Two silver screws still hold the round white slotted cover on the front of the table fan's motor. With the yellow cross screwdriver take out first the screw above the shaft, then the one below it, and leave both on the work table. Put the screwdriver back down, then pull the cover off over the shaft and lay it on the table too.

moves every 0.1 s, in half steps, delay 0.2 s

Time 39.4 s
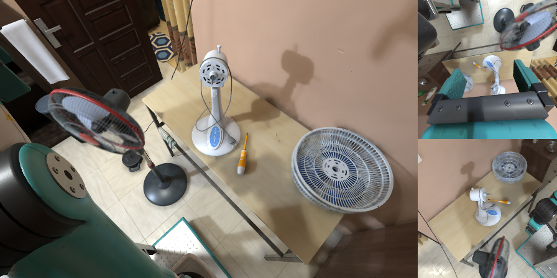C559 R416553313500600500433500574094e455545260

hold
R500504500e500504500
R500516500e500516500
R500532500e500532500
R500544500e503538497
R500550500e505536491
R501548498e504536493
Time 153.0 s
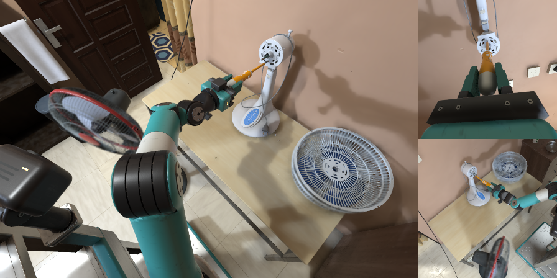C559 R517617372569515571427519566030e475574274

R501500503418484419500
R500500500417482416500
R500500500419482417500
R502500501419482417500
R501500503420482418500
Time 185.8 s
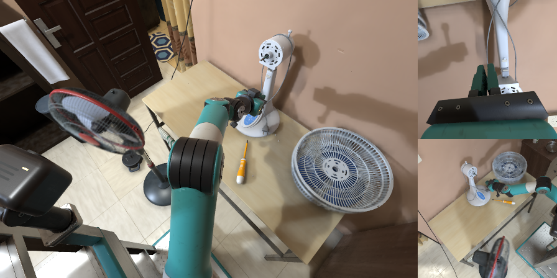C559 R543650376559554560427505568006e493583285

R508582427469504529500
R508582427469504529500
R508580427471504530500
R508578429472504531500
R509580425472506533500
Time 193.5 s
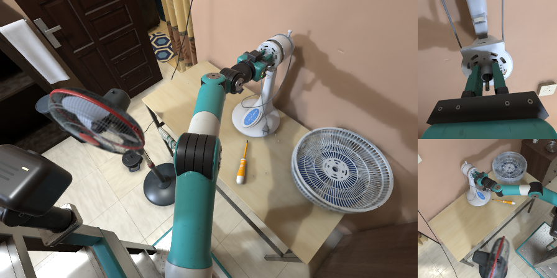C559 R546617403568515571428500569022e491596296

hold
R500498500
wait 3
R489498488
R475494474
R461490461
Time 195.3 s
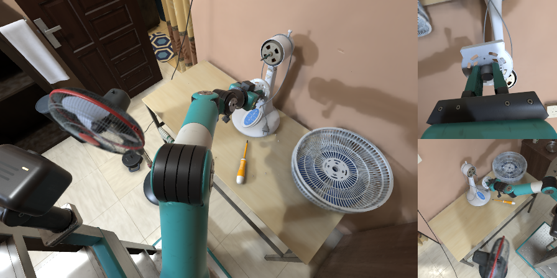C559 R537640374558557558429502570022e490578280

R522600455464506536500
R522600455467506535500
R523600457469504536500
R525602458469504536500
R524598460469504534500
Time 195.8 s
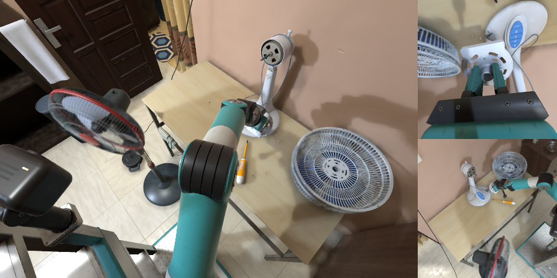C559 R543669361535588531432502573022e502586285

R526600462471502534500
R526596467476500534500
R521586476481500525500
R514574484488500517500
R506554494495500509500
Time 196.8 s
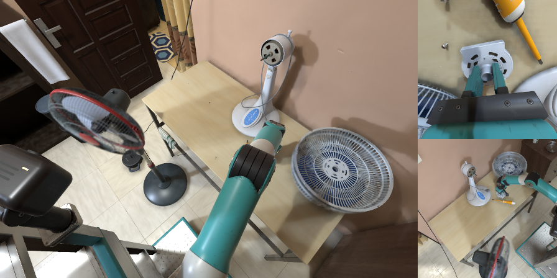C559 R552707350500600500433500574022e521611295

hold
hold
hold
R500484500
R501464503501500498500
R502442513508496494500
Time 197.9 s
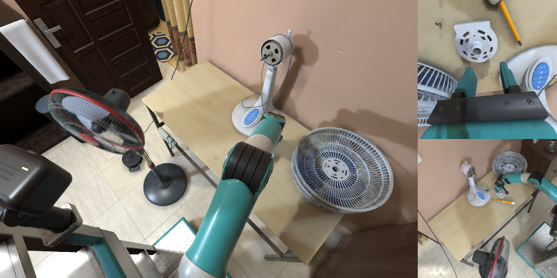C559 R552689361512596525423493564051e516600291

R499454570543478473500
R499454570543480473504
R499452571544480471500
R499452570544482471504
R499450571545484469500
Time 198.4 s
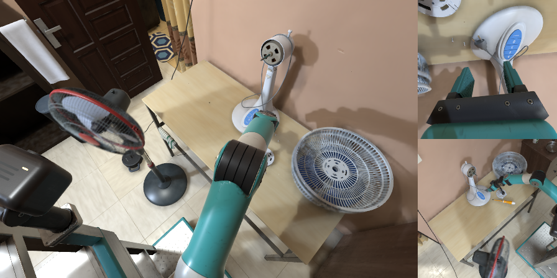C559 R551678378524576560411492545059e512596290

R501454570542486470500
R508468570531490479500
R516484569517496489500
R517494556508498496500
R514498539
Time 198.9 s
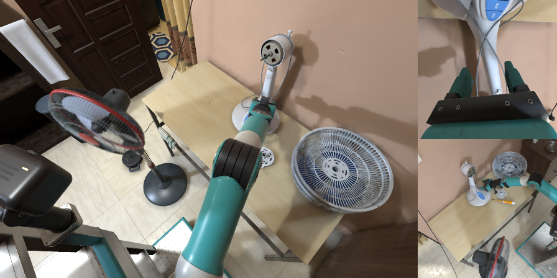C559 R553668398530548583406500534063e512603295

R509500518
R502502505
hold
hold
hold
R499498510500500500491
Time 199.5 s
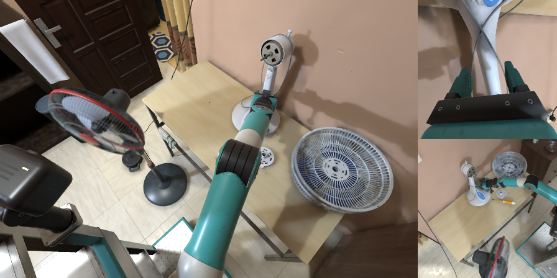C559 R554668403529547583406500533063e513608297

R495498521
R501500528
R510498531
R515500531
R517500529501502498500
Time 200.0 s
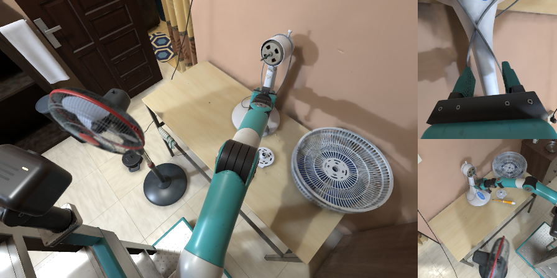C559 R555667409529547583406500534054e513614300

R519500530
R515500531500502500500
R513500530502504501500
R509500524
hold
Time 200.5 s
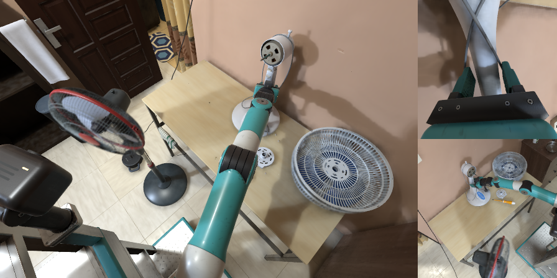C559 R559667417531547583407500536054e514630305

R501498503
hold
R500502500500500500490
R500500500500500500490
R500500500500500500490
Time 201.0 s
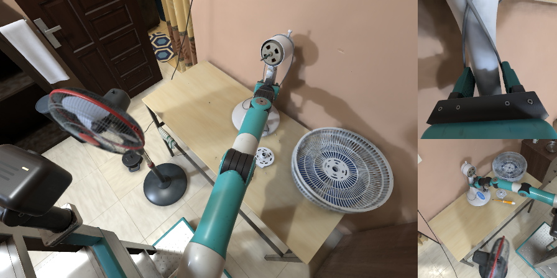C559 R560667418532546583407500536048e514635305

R499500502500500500460
R497500501500500500460
R497500501500500500460
hold
hold
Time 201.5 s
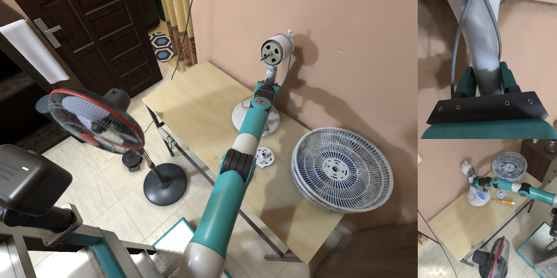C559 R560667418532546583407500536046e514635305

hold
hold
hold
hold
hold
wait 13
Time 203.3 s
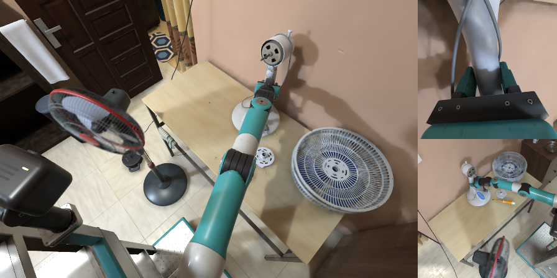C559 R560667418532547583407500536046e514635305

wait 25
R497496501
R497490501
R498484499
R496478499
R496474499503500499500
R498472499
R499472502
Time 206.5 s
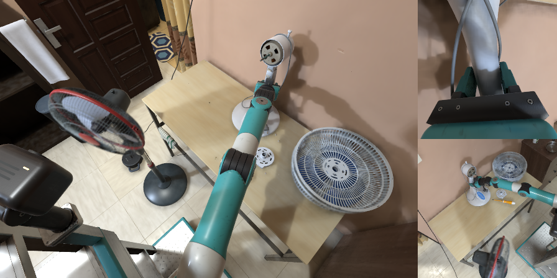C559 R560667418532548582407500536046e514633305

hold
R499482497
hold
hold
hold
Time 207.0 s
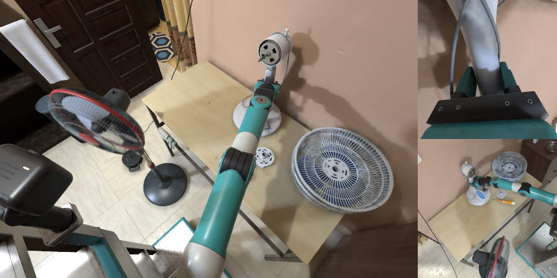C559 R560665418532546583407501536046e514632305

hold
R492488497499498502500
R488488498
R477488500499496504500
R468488502496492505500
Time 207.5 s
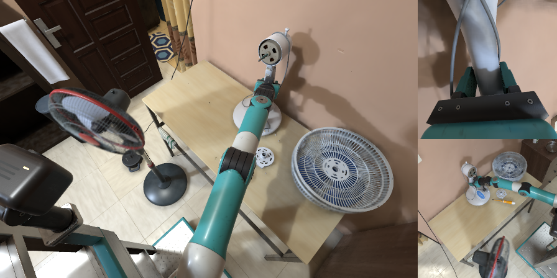C559 R558664419532545584406501535046e514631305

R454478503496488505500
R447476505496486505500
R443480506496486505500
R442486503496484505500
R439486500497482503500
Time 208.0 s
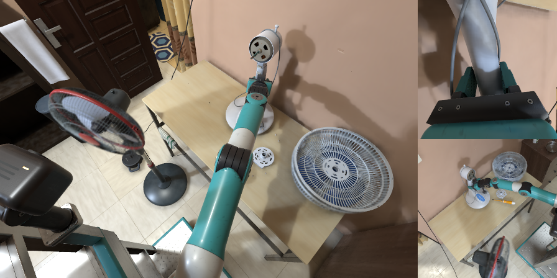C559 R547663420522548585403499525046e511626305

R441484494497482501500
R439488487497482503500
R440488484497482503500
R441488480497482503500
R443488476497482503500
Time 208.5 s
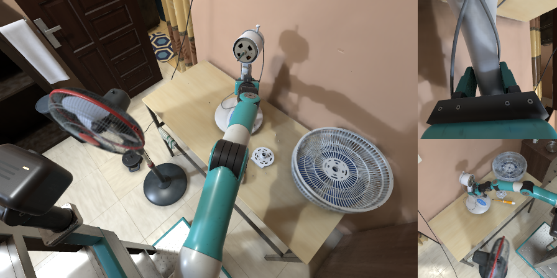C559 R529662419505547588400499507046e507616303

R444488472495482502500
R447490471495482502500
R448490467495482502500
R448490465495482502500
R449490463495482502500
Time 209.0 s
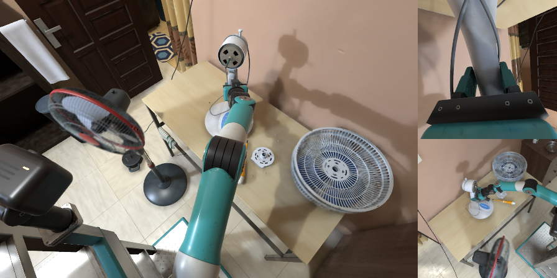C559 R514662411491547588401499490046e504606300

R450492462495482502500
R452494462495482502500
R457496464495484502500
R464498469495488502500
R471496473495490502500
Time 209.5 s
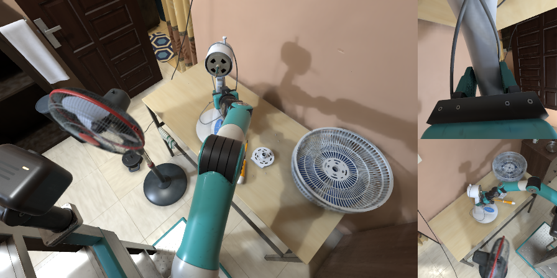C559 R503663403478547585403499476046e503599296

R481496481495492502500
R489492488
R496490494497498501500
R498492495
hold
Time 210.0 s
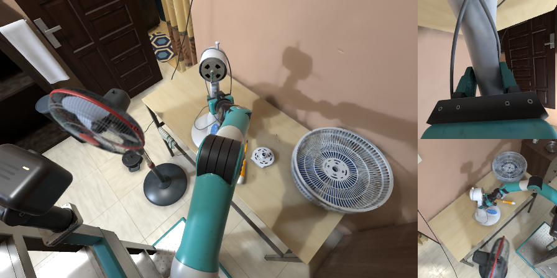C559 R498663399473548583405498470046e502597295

hold
R501490496496500501500
hold
hold
hold
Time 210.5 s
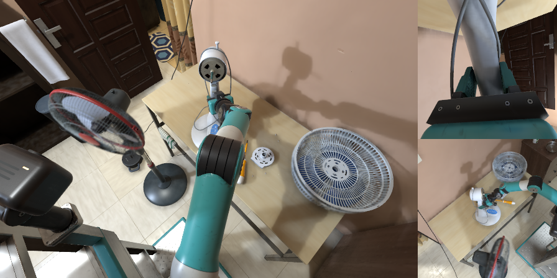C559 R498663399473549583405498470046e502597295

hold
hold
R499490496
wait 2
R499492496
hold
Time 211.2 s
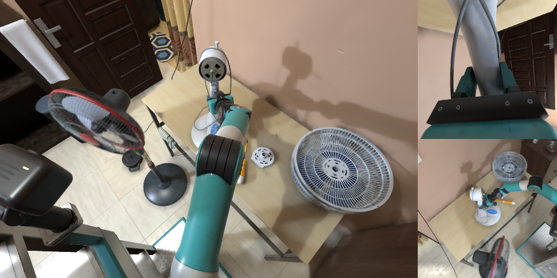C559 R498663399473549583405498470046e502597294

hold
R499494496
R501498496
R501504496
R501504496
R499502497
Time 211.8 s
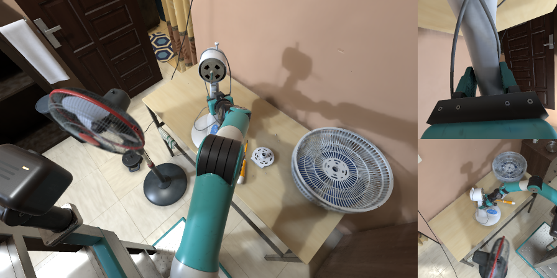C559 R498665399473549583405498470046e502598295

R501500498
hold
hold
hold
R499490496497500501516
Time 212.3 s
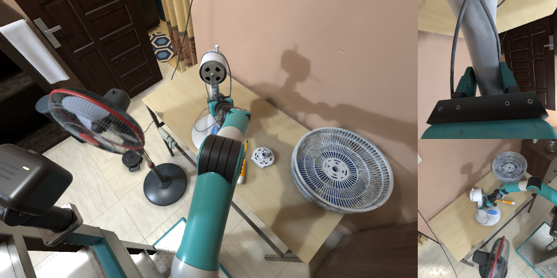C559 R498667399473549583405498470046e503599296

R499498497500500500500
hold
hold
hold
R503508491500500500500
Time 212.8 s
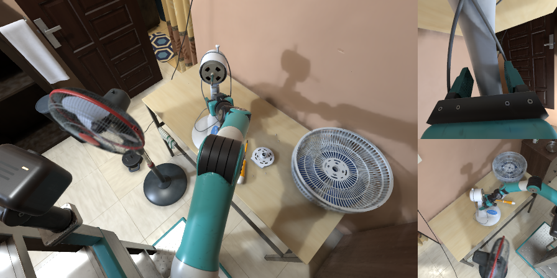C559 R498666399473548583405498470062e503599295

R506508477503498499500
R513506456503498499500
R520502437503498499500
R524500424
R526500418
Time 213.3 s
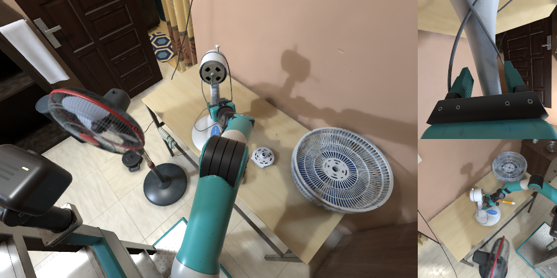C559 R501667390472547584405500469062e505595292

R526498418
R526498418
R522498431
R516498448
R508500471
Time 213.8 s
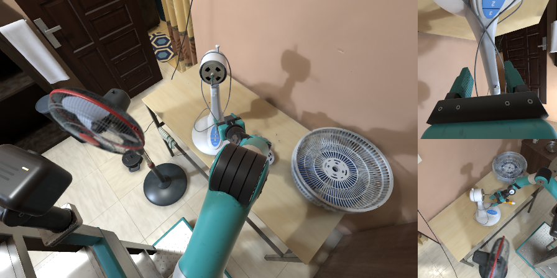C559 R508667368472546584405500469062e511586281

R504502489
R501500498
hold
hold
hold
